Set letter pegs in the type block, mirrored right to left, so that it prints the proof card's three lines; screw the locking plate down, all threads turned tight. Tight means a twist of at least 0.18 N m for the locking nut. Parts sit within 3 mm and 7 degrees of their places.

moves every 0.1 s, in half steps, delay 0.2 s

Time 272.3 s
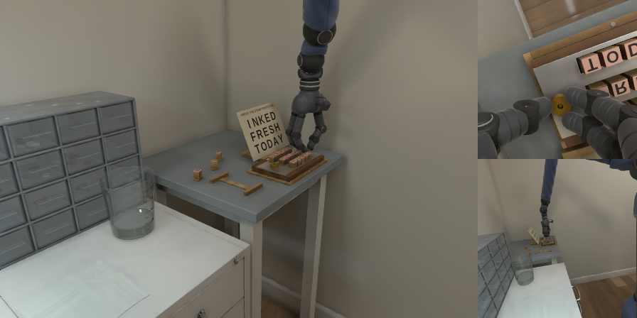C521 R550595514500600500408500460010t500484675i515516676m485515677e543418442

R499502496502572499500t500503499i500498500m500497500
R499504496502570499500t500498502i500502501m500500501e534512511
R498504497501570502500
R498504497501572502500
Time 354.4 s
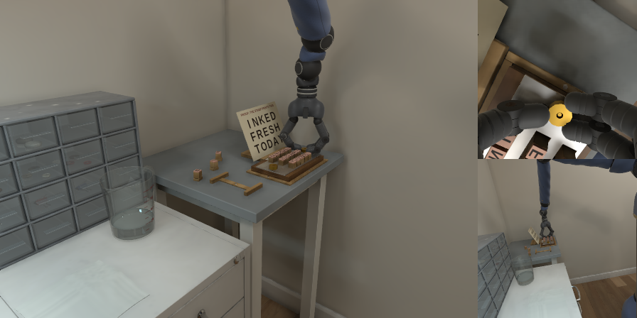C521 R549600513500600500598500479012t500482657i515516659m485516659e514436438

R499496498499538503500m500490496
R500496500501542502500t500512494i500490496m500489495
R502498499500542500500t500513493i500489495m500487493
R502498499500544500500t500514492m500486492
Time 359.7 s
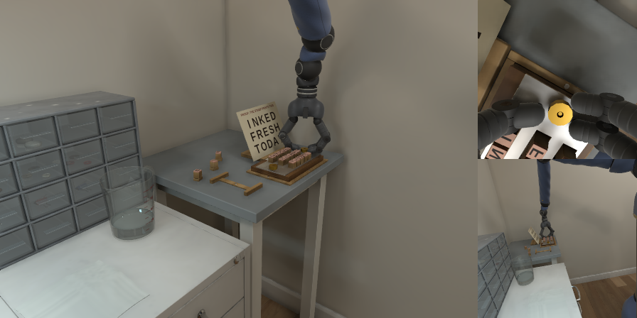C521 R548600513500600500598500479024t500476659i515522660m485523660e514436439

Rt500505500i500495500m500495500
R501496497
Ri500495500m500495500
Rt500503500i500500501m500495500
Rt500498500i500501500m500495500
Rm500495500
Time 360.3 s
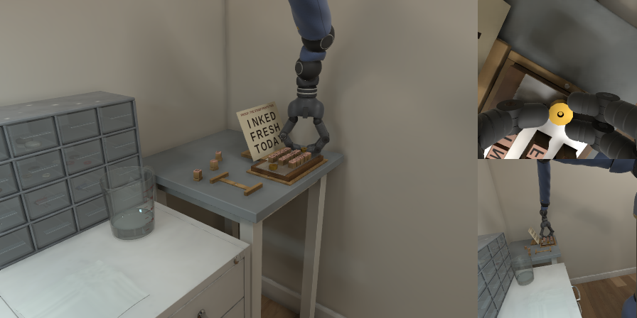C521 R548600513499600500598501479016t500480659i515519660m485518660e514436439

Rt500503498i500495498m500498499
Rt500509495i500491496m500495496
Rt500513493i500488494m500491494
Rt500510495i500491496m500492496
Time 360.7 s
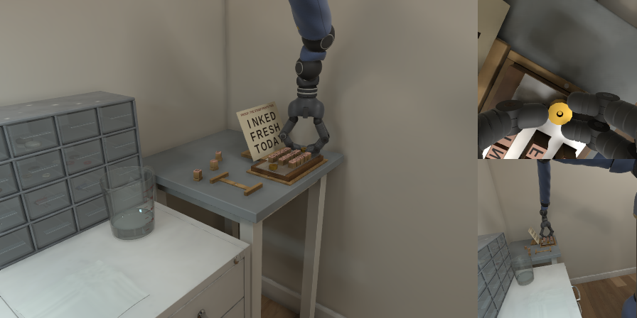C521 R548600513499600500598501479014t500481658i515518660m485515660e514436439

R500496500500510500500t500510495i500491496m500492496
R500496500500528500500i500490496
R500496500500540500500t500510495m500491496
R500496500500542500500t500511494m500490495
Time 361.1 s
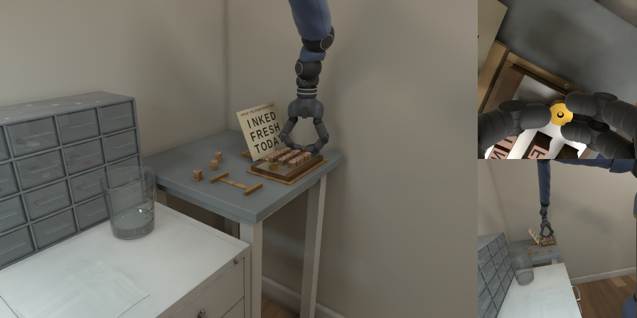C521 R548600513500600500596500473011t500483657i515516659m485515659e514436439

R502496499500542500500t500513493i500489495m500488494
R502498499500544500500t500514492i500488494m500486492
R502498499500538500500
R501498497500526500500
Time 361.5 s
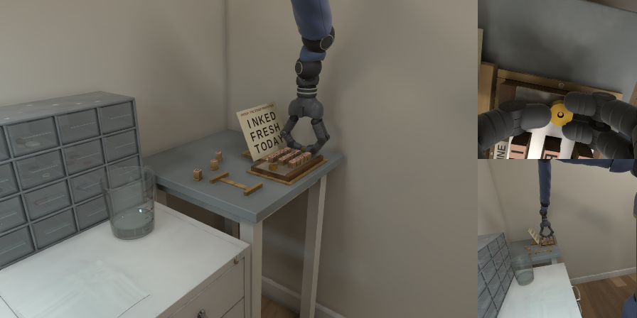C521 R548600514499600500582500442011t500483657i515515660m485516660e518433440

R501498497502518499500i500490494m500485492
R499498496502514499500
R499498496500514500500
R499498496500514500500
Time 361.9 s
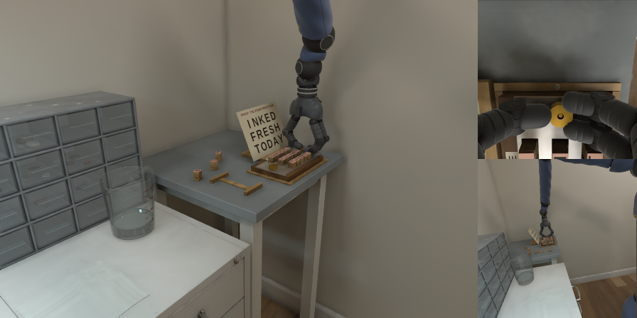C521 R549600514500600500572501431010t500483657i515513659m485517660e520432440

R499498496500512500500
hold
Ri500493496m500483492
hold
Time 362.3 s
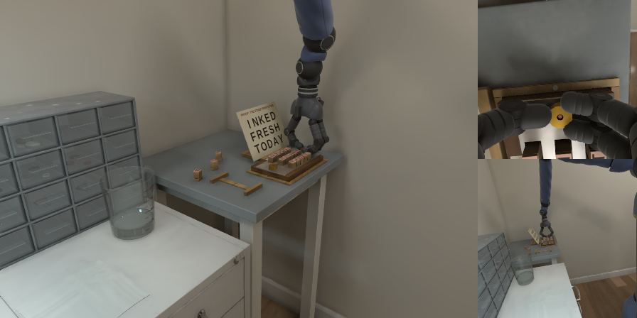C521 R549600514499600500566500425010t500483657i515512659m485517660e521432440

hold
R499498496502510499500
R499498496502524499500
R499498496500524500500
R497498495500512500500
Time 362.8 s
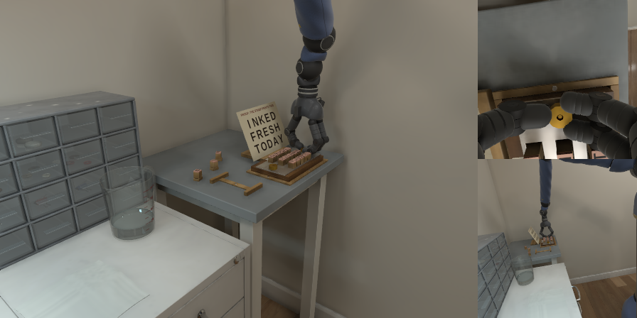C521 R549600514499600500562501422009t500483657i515512659m485517660e521432440

hold
R497496495
R499496498i500494496m500483491
hold
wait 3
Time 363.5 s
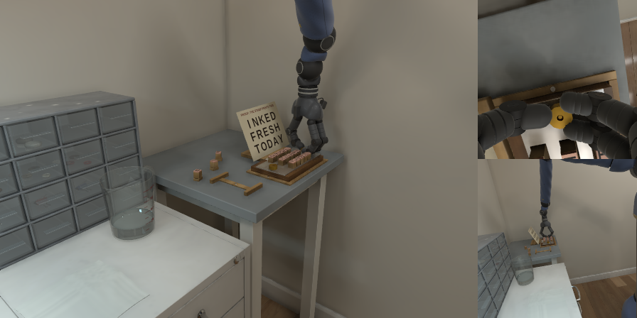C521 R549600514499600500556500417009t500483657i515511659m485517660e522431440

R501496497
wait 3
Rt500509496i500496498m500488494
Rt500502499i500499500m500497499
Rt500499500i500501500m500501500
Rt500498500i500502500m500502500
Rt500497499i500504499m500503499
Rt500495500i500507499m500504499
Rt500494501i500509500m500504500
Rt500497501m500502500
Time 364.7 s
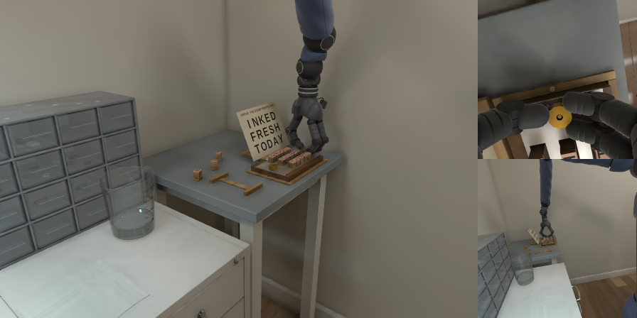C521 R549600514499600500556500417015t500480657i515515659m485520660e522431440

Ri500503501
Rt500501501m500499500
hold
hold
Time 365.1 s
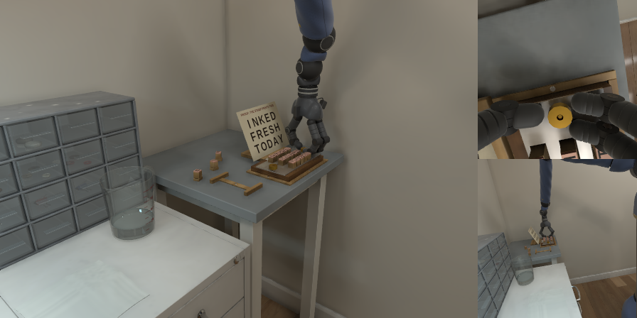C521 R549600514499600500556500417025t500476658i515523660m485523660e522431440

R499496496500498500500
R497496495500488500500
R495496496500472500500
R497496495500444500500
R498496497500420500500
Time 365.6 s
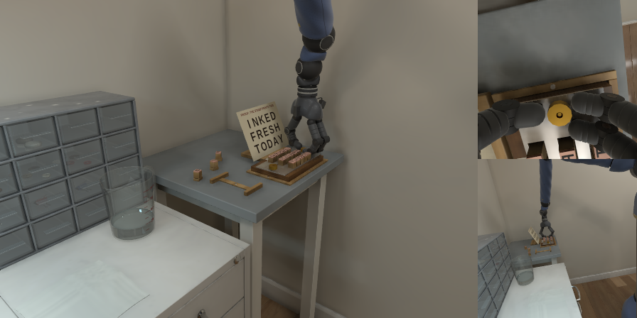C521 R549600514499600500561500421024t500476659i515523660m485522660e522431440

R499498496499410498500
R499498496499420498500
R501500497500454500500
hold
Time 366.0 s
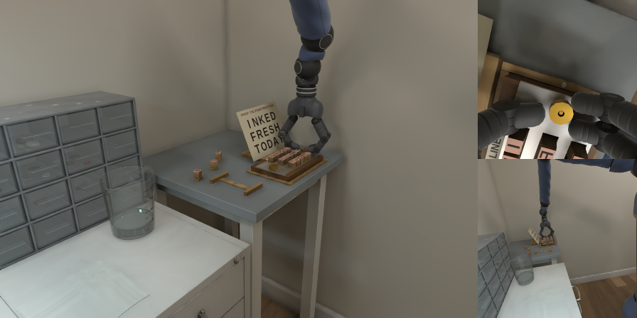C521 R548600513500600500594500466024t500476659i515523660m485522660e516434439

hold
Rt500501500i500499500m500498500
Rt500505500i500495500m500495500
Rm500495500
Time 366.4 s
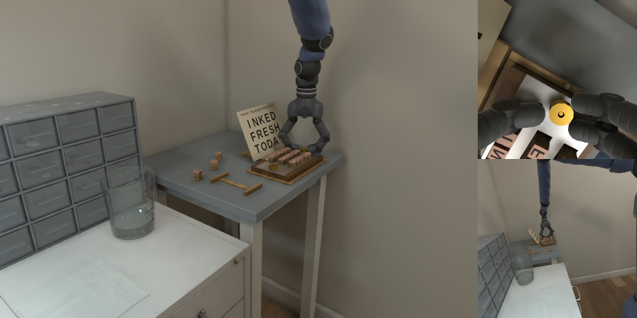C521 R548600513500600500598500479024t500476659i515523660m485522660e514435438

Rt500504500i500495500m500495500
Rt500503500i500501500m500495500
Rt500499499i500499499m500499499
Rt500505496i500494497m500495497
Rt500510493i500490495m500492495
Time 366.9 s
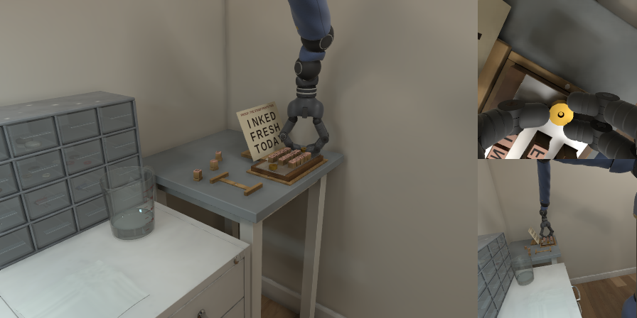C521 R548600513500600500598500479014t500481659i515519660m485517661e514435439

Ri500491496
R501496497500512500500t500509495i500490496m500492496
R502496499500530500500t500509496m500492497
R503496501501540502500
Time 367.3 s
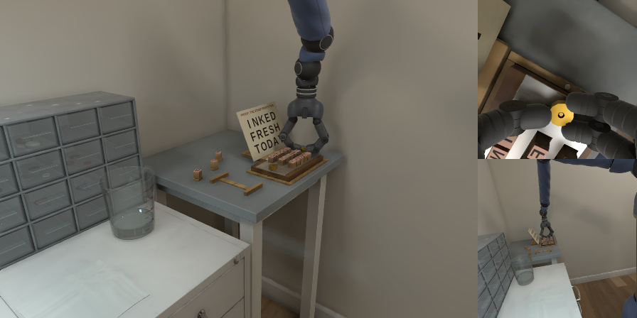C521 R548600513500600500597500478011t500483657i515517659m485515659e514436439

R502496499501542502500t500511495i500490496m500491496
R502496499500542500500t500512494m500489495
R502498499500542500500t500514492i500489494m500487493
R502498499500544500500
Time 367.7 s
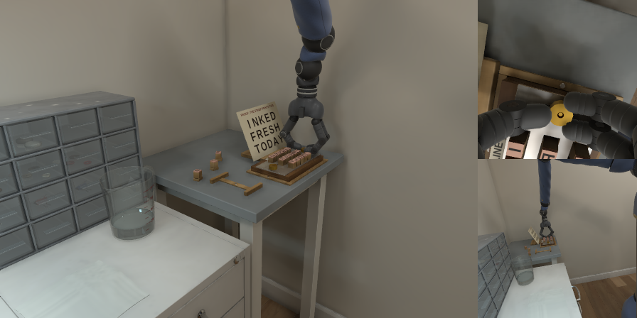C521 R548600514499600500587501451011t500483657i515515659m485516660e517434439

R502498499500544500500m500485492
R501498497500532500500i500491495
hold
hold
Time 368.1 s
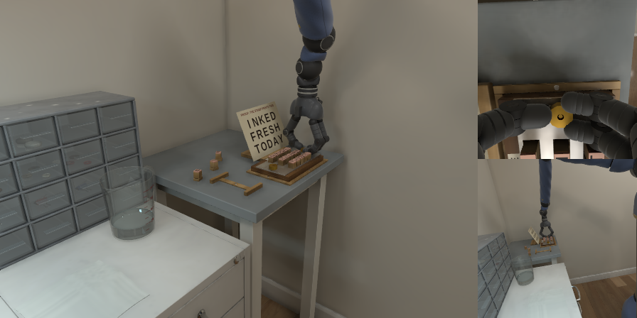C521 R549600514499600500569500427010t500483657i515512659m485518660e520432440

R498498497502516499500
R499498496502528499500
R499496496502522499500t500513493i500495496m500483491
hold
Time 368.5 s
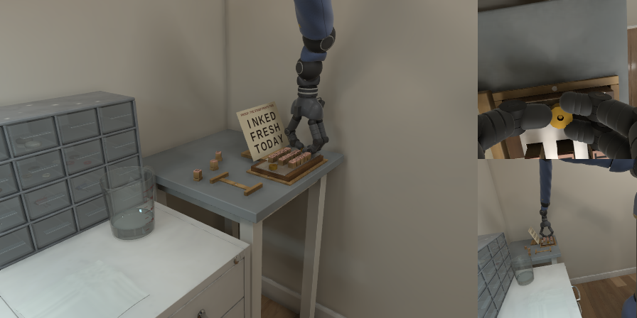C521 R549600514499600500561500421009t500483657i515511658m485518660e521432440

R497498495500502500500
hold
hold
R501496497
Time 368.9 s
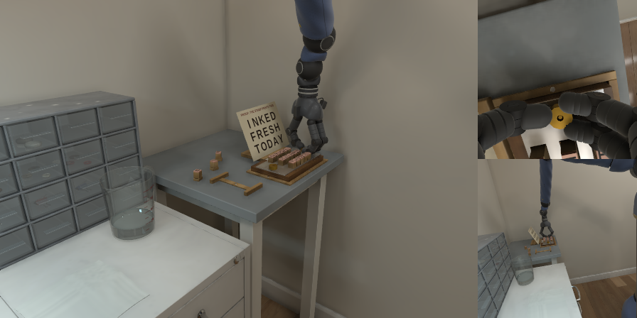C521 R549600514499600500555500417009t500483657i515510658m485518660e523431441

Ri500497498
hold
hold
R501496497
hold
hold
hold
Rm500482490
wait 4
Rt500507497i500499500m500490495
Rt500501500i500499500m500499500
Rt500499500i500501500m500501500
Rt500497500i500503500m500502500
Rt500497499i500504499m500502499
Rt500494501i500510500m500505499
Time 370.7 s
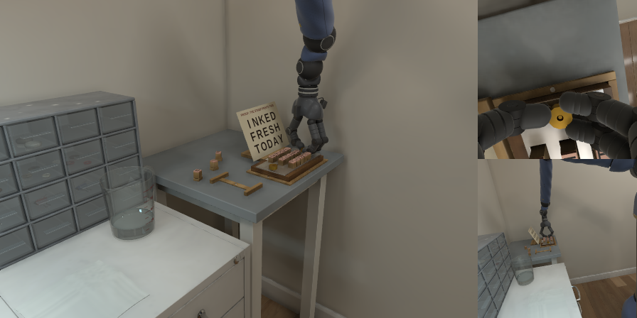C521 R549600514499600500556500417011t500482658i515511659m485520661e523431440

Rt500494501i500511501
Rt500497501i500510502m500503500
Ri500504501m500499500
Ri500501501
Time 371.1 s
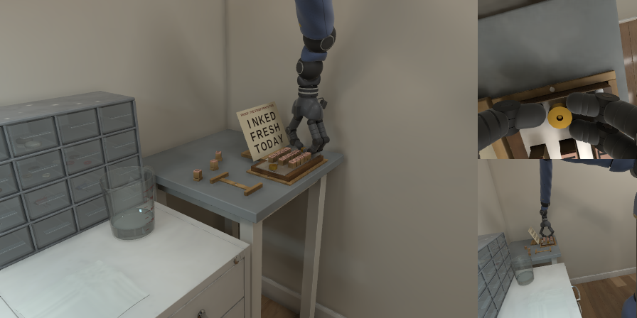C521 R549600514499600500555500417024t500476658i515520658m485524660e523431440

R501494497m500499500
R501486497
R501478497501500502500
R501468497
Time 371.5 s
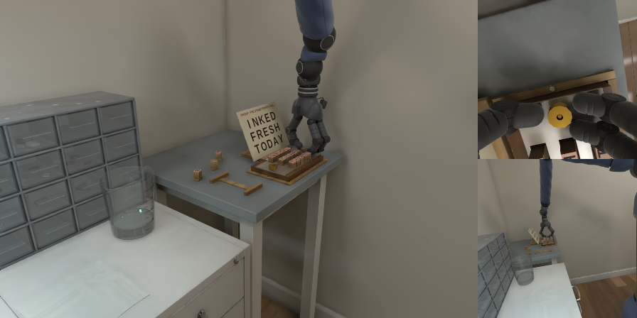C521 R549599514499600500555500417026t500475658i515524660m485524660e522431440

R501468497
hold
hold
R500498500
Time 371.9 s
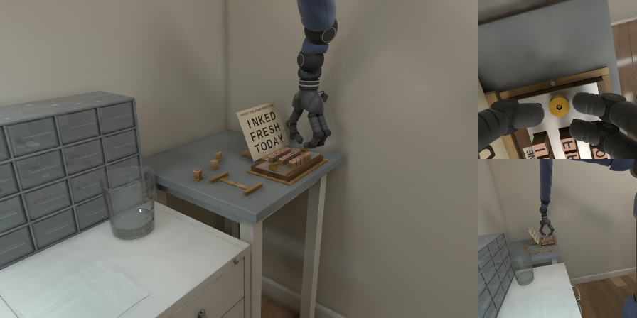C521 R549594514499600501555501417026t500475658i515524660m485524660e523426438

hold
hold
R497468492t500496500i500503500m500504500
R495438484t500491500i500508500m500509500
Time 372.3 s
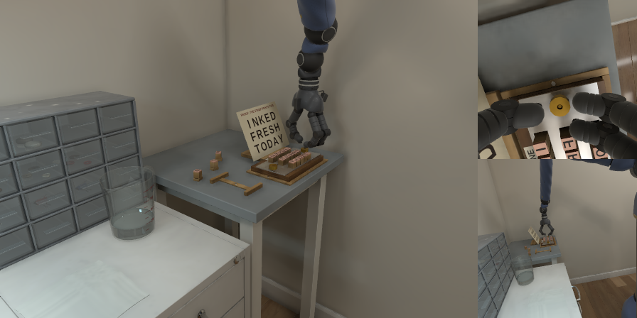C521 R549594514499600500555501417026t500475658i515524660m485524660e523426439

R486406468i500508500
R477390455
R472388451
R475402452497500499500
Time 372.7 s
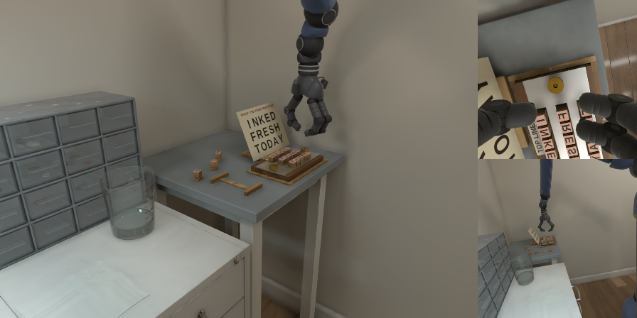C521 R547580510498600501555502417042t500467658i515531660m485531660e521416433

R480424463
R487446473e490474473
R493472486497500499500
hold
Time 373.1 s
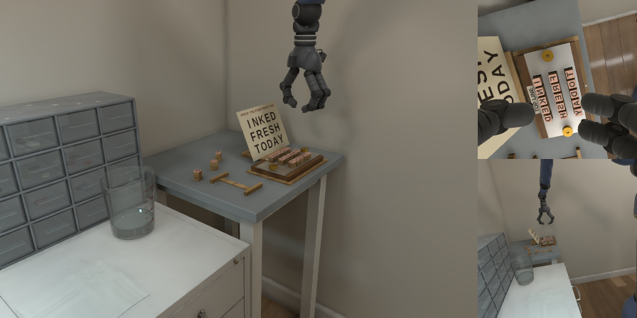C521 R542561501499600501555501417044t500466658i515532660m485532660e519399420

hold
hold
hold
hold
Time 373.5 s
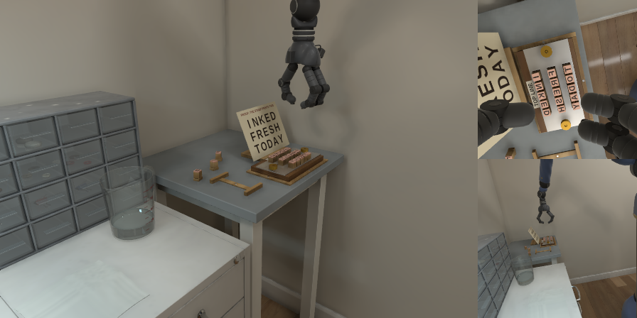C521 R541559500499600500555500417044t500466658i515532660m485532660e517397417

R503496498
hold
hold
hold
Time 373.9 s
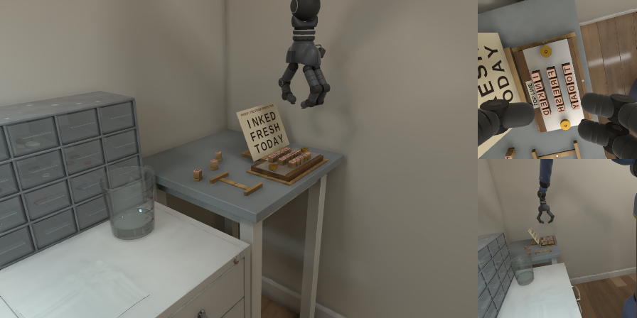C521 R542559500499600500555500417044t500466658i515532660m485532660e517397417

hold
hold
hold
hold
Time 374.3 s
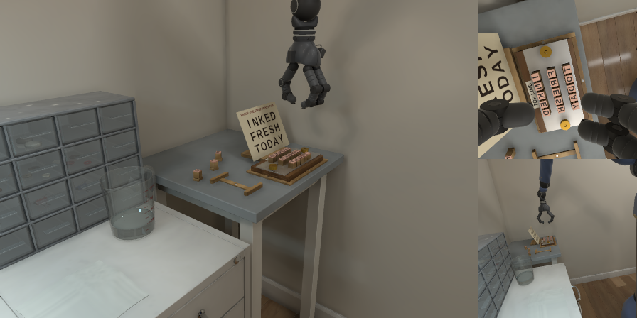C521 R542559500499600500555500417044t500466658i515532660m485532660e517397417

done
